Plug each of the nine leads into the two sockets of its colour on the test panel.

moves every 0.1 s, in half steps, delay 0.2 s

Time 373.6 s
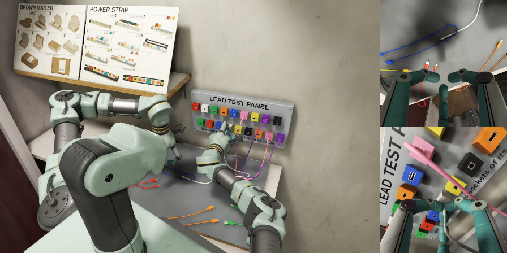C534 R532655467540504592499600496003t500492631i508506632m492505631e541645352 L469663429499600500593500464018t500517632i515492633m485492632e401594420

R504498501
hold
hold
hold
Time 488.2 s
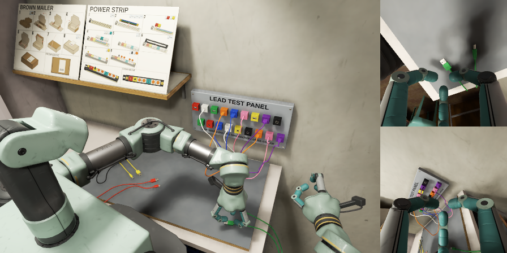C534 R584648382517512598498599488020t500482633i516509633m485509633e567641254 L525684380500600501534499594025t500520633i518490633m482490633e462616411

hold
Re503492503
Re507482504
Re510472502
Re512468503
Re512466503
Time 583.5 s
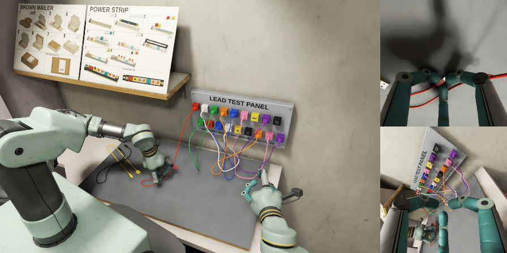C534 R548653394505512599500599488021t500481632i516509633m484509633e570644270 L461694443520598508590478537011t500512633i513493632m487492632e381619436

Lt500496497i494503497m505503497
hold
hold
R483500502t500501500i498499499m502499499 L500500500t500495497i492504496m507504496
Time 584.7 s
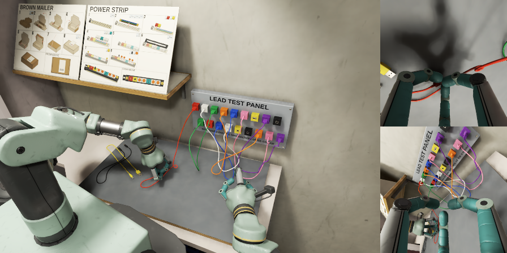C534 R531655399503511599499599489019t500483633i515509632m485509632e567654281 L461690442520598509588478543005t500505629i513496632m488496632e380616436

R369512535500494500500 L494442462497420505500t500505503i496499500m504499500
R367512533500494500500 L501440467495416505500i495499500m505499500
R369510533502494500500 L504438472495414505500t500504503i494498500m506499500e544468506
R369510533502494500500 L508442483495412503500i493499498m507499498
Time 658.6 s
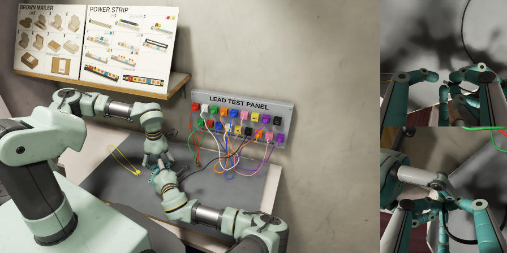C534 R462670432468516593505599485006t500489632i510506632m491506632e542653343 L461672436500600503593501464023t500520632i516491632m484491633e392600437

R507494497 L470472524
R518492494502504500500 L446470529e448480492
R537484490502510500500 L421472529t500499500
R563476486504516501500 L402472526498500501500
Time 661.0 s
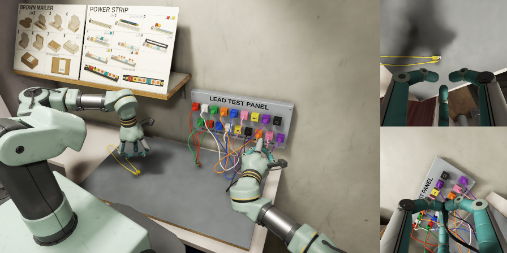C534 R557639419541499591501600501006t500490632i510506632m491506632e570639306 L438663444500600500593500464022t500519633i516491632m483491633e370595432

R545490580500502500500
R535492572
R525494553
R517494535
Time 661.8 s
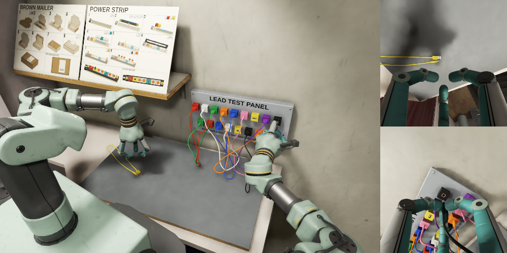C534 R571636438545498589501600502006t500490632i510506632m491506632e567635319 L438663444500600500593500464022t500519633i516491632m483491633e369595432

hold
hold
R503498503
R506498512498498500500
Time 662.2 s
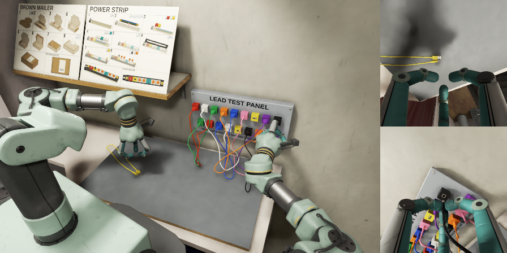C534 R571636439545498589501600502006t500490632i509506632m490506632e567635319 L438663444500600500593500464022t500519633i516491632m483491633e369595432

R511498523498494501500
R514498530496494501500
R514500528496494501500
R511498523498496501500
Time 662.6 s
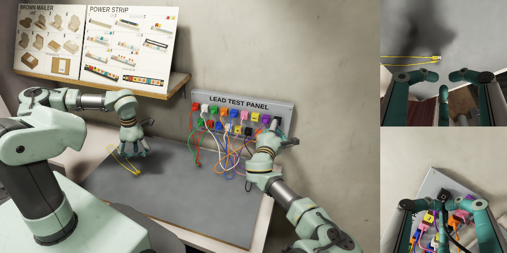C534 R572636440544499590501600501006t500489632i509506632m490506632e567634320 L438663444500600500593500464022t500519633i516491632m483491633e369595432

R508496518
R509496516
R509496516
R510498519
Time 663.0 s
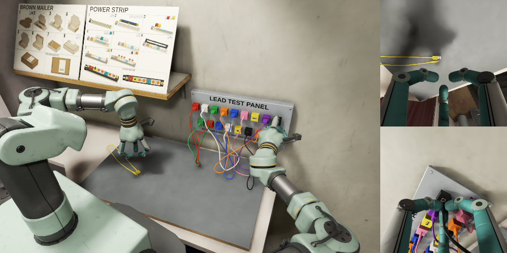C534 R574636445542500591500600499006t500489632i509506632m490506632e566632323 L438663444500600500593500464022t500519633i516491632m483491633e369595432

R513496524
R513496524
R513496522t500514490i481488483m520488482
hold
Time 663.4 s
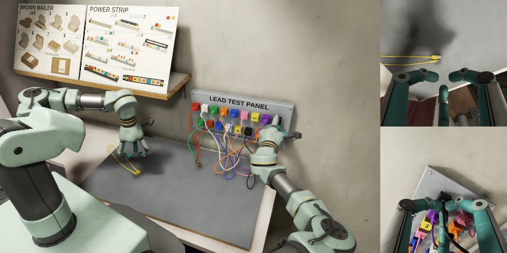C534 R575636447542501591500600500006t500490631i509506632m490506632e565632325 L438663443500600500593500464022t500519633i516491632m483491633e370595432

hold
R506496510
R505496505
R503496503
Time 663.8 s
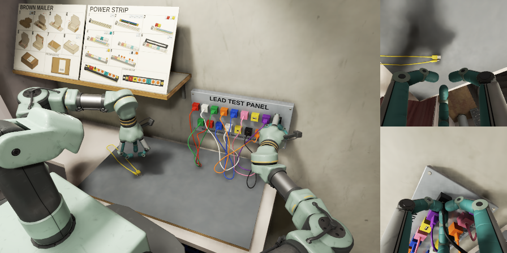C534 R575636448542501591500600499006t500490631i509506632m490506632e565632326 L438663443500600500593500464022t500519633i516491632m483491633e370595432

hold
R501496502
hold
hold
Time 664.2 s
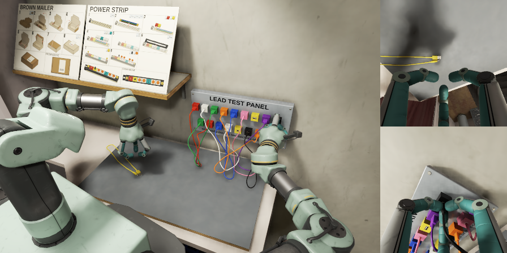C534 R575636448542501591500600499006t500490631i509506632m490506632e565632325 L438663444500600500593500464022t500519633i516491632m483491633e370595432

hold
R501496502t500507495i489493492m511494492 L488514506494500499500t500508500i507496500m493496500
Rt500500499i499500500m501500500 L476532515486500499500t500509500i508495500m492495500
Rt500498500i501501500m499501500 L459558527476500497500
R502496500t500497500i502502500m498501500e499494504 L446576537468500495500i503498500
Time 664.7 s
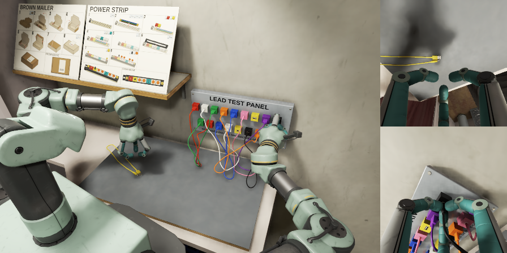C534 R575636448542501591500600499006t500490631i509506632m490506632e565632325 L438663444500600500593500464023t500520633i517490633m483490633e369595432

R499496496t500496500i503502500m497502500e502492500 L439588543464500494500
R493496484t500495500i504502500m496502500 L435590542464500494500
R485492466t500496501 L440586539466500494500
R478488446 L448578531472500496500
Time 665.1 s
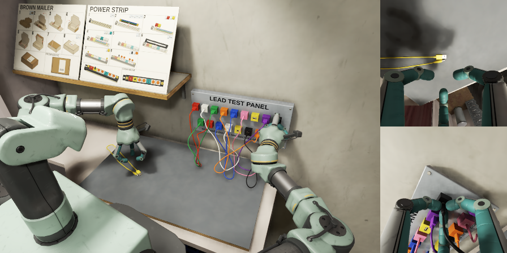C534 R575636448542501591500600499012t500486631i512507632m488507632e565631326 L431674449502599484593493464040t500528633i524486633m476486633e366602432

R466482424i502500501 L464564521480500497500
R460480407 L481548510
R449478392502500499500 L494530501
R444480380 L499520494
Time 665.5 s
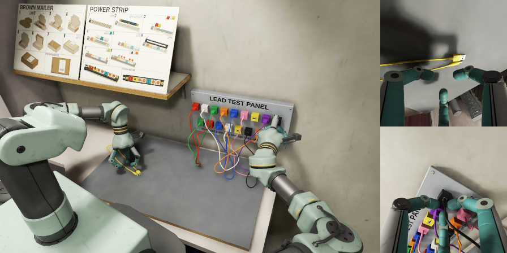C534 R572635442542501591500600499019t500482632i515509632m485509632e568631320 L422688454504594468593484467040t500528633i524486633m476486633e366610432

R441494375500494500500 L506510485
R441512375496484501500 L510504474
R442542380491472502500 L514498466
R445566385487462503500 L517498461
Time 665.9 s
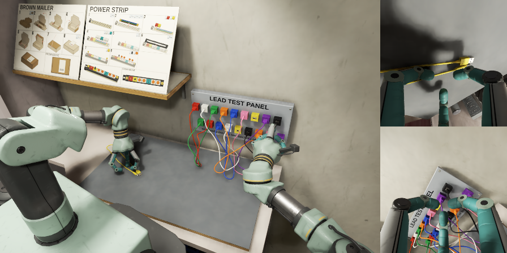C534 R565633427542500591500600500019t500482632i516508633m485509632e572632308 L422692454505594466593483467040t500528633i524486633m476486633e367612433

R445584391485456503500 L518498459i500501500
R448586398487454505500 L516498458
R456574416489460504500 L514498458
R467554437491470502500 L514498458
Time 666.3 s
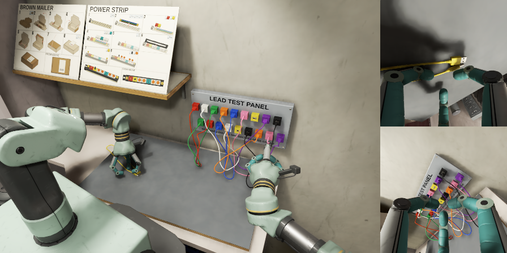C534 R555641406525506597500600494020t500482632i516508633m485509632e575633288 L424692449505594466593484467041t500528633i524485633m476486633e366612432

R480532463494482501500 L514498458
L515498460
L515498460
R499498498500498500500 L515496462i499501500
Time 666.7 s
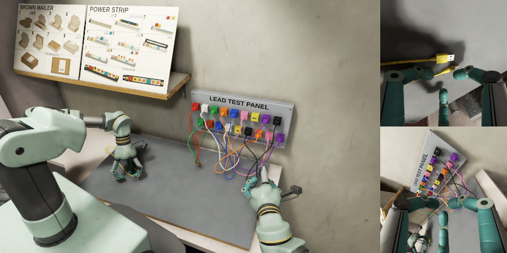C534 R549651396508511599499599489020t500482632i516508633m485509632e574633274 L426692443504594466593484467041t500528633i525486633m476486633e365613432

L512492468
L507484477t500495500i496502500m504502500
L504474491502508499500i495502500m505503500
L503466503507518497500t500495500i495502500
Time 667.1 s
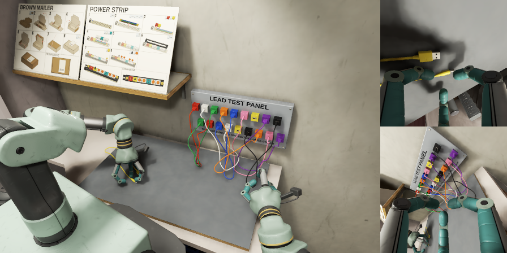C534 R548653394505512599500599488020t500482632i516508633m485509632e574632273 L429692437504594466593484467040t500528633i524486633m476486633e365613432

L503468513513534495500t500497500i496502500m504502500
L503474521518550494500t500502500i500501500m501501500e521470507
L504482528522562493500t500499499i497502498m504502498
L505484530525568491500t500498500i499500500m501501500
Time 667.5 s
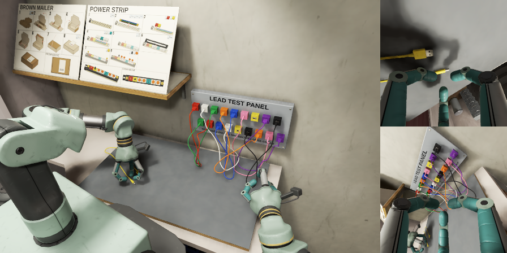C534 R548653394505512599500599488020t500482632i516508633m485509632e574632273 L430688436503595469590484459029t500523633i519489633m480489633e365611432

L505486530525568491500t500498499i498501499m503502499
R499498498 L503486530525568491500t500499500i501500501m499500500
L501486531527568492500
L503486531527568492500
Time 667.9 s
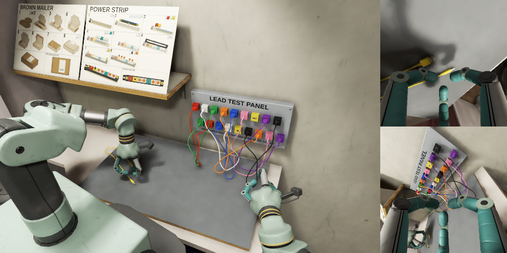C534 R548653394505512599500599488020t500482632i516508633m485509632e574632273 L431686442499598481569487429025t500521632i517490632m483490632e367606433

L502488525522560493500
L501490521518548494500
L501492513511530496500
hold
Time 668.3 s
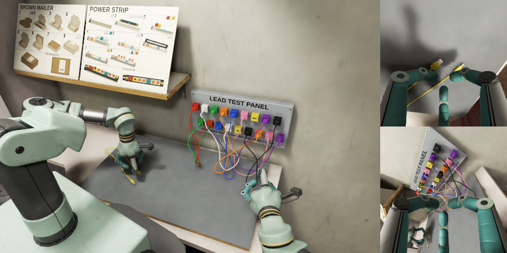C534 R548653394505512599500599488020t500482632i516508633m485509632e574632273 L431684447498600495538496408026t500521632i518490633m482490632e367604432

hold
hold
hold
hold
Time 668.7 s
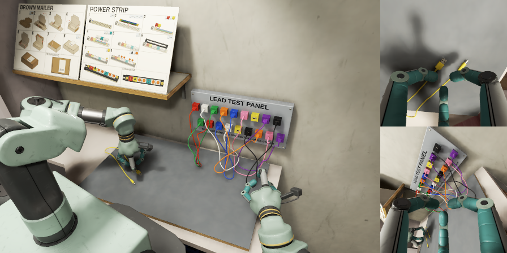C534 R548653394505512599500599488020t500482632i516508633m485509632e574632273 L431684449500600500526500403026t500521632i518490633m482490632e366603432

hold
R498498500
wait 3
L503504497500490500500
L507512496500478500500
L513526495500462500500
L520536494500448500500
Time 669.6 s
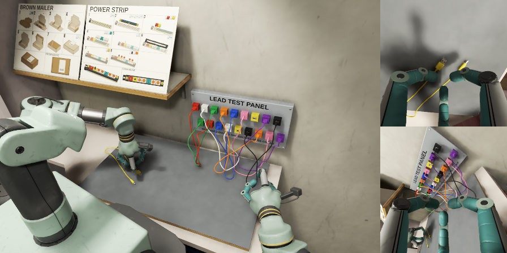C534 R548653394505512599500599488020t500482632i516508633m485509632e574632273 L432684449500600500528500404026t500521632i518490633m482490632e366603432

L522542495500446498500
L520544494500452498500
L512538494500466498500
L505532495
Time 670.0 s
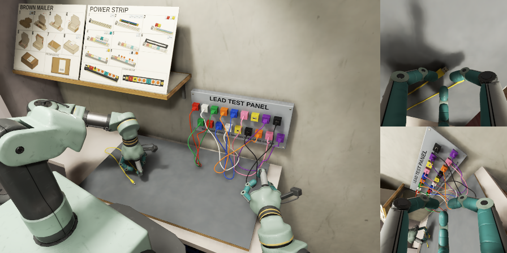C534 R548653394505512599500599488020t500482632i516508633m485509632e574632273 L435690448500600500552500414026t500521632i518490633m482490632e370607433

L501522496
L500514498t500496500i496502500m503502500
Lt500495500m504502500
Li496502500
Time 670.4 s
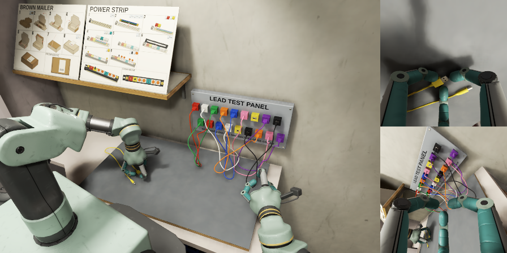C534 R548653394505512599500599488020t500482632i516508633m485509632e574632273 L436695448500600500561500421026t500521632i518490632m482490632e371611434

Lt500496500i496502500m504502500
Lm504502501
Lt500501500i499501500m501500500
Lt500499499i496502498m503502498
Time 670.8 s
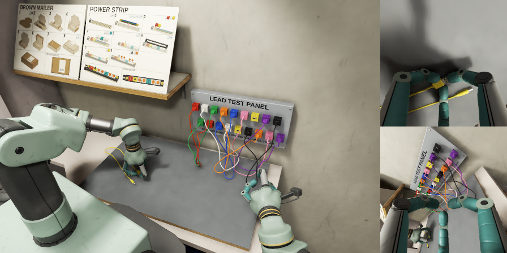C534 R548653394505512599500599488020t500482632i516508633m485509632e574632273 L436695448500600500561500421017t500516632i514492632m485492632e371611434

Lt500499498i496502497m504502497
Lt500497498i495502497
Li495502498m505502498
hold
Lt500498500
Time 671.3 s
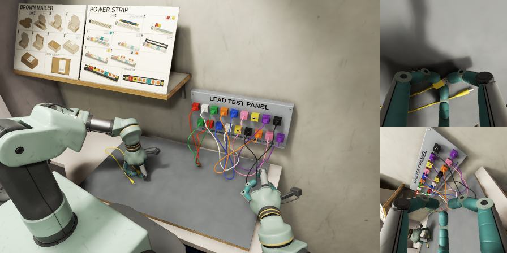C534 R548653394505512599500599488020t500482632i516508633m485509632e574632273 L436695448500600500561500421017t500516631i514492632m485493632e372611434

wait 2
L497498497t500496498i492503496m508503496
L497494497t500495497i491504495m509503495
L499484496
L502470492502498500500
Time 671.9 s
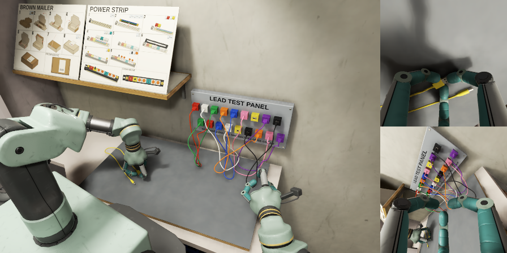C534 R548653394505512599500599488020t500482632i516508633m485509632e574632273 L436695448500600500561500421016t500515632i514492632m485493632e372611434

L518456477502492500500t500497498
L532448458501484502500
L552448436501468502500m509503495
L563450424501448502500
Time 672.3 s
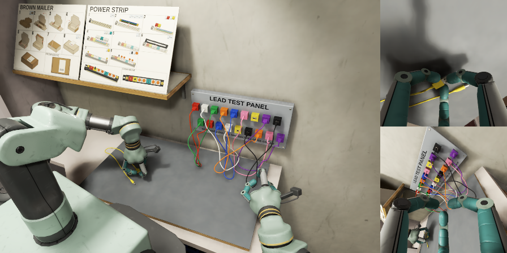C534 R548653395505512599500599488020t500482632i516508633m485509632e574632273 L437691446500600500563500422015t500515631i514493632m485493632e371609434

L568458419501428504500
L567464421501414504500e577492514
L566470427501406504500
R496496499 L562474434501402502500
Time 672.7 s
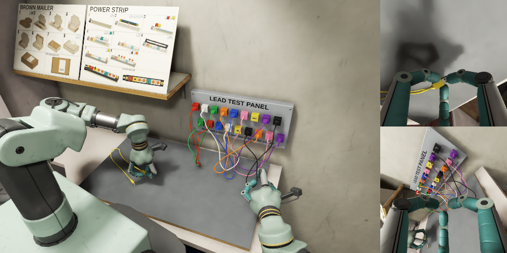C534 R548653394505512599500599488020t500482632i516508633m485509632e574632273 L447684435498600501582502443015t500515631i514493632m485493632e379607436

R484498500 L561476442501402502500t500497499i490503494
R467500503500500502500e501508523 L559476448501400502500
R439504506501500504500e499520541 L557476456503400503500
R413508511503500507500e497532559 L556478462503400505500m510502494
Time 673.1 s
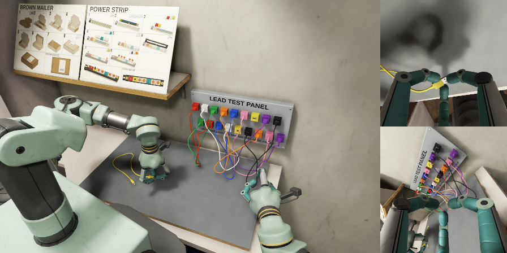C534 R548653394505512599500599488020t500482632i516508633m485509632e574632274 L456680426496600500599504486015t500515631i514493632m485493632e391607438

R392510514503500507500e489552575 L554478469505400505500
R379512515502498509500e480562588 L552478477504400507500
R373512516502498509500 L551478485506402508500
R373512516502498509500 L549478493508402510500
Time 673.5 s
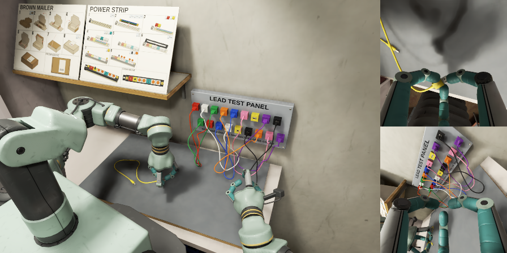C534 R534654396505511599496599489020t500482632i516508633m485509632e574637281 L467676419493600499589506545015t500514632i514493632m485493632e402609438

R371512515502500509500 L545478502507404512500
R373512516502500509500 L536480512507404516500i489503493
R373512518502500509500 L522482530504408517500
R373512518503498507500 L509484543504416517500t500498499
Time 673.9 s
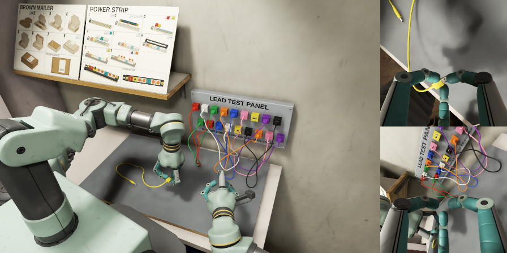C534 R514657399504510599491599490020t500482632i516508633m485509632e569649296 L474673419488599498553508585015t500514632i514493632m485493632e412609437

R373512518503498507500e409582592 L497488549503434515500i490502494
R373512516503498507500e403578584 L490492543504452511500
R378512515502500509500e398572577 L492494527i489502494
R384512512502500509500 L493496513501488504500
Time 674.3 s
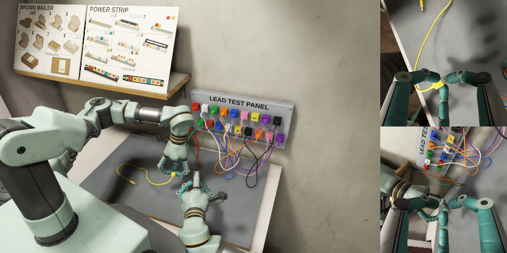C534 R494659402503510600487599491020t500482632i516508633m485509632e556664311 L476671425481598493510509599015t500514632i514492632m485493632e417609436

R405508511
R431506507501500504500
R460502503
R480500499 Li489502493
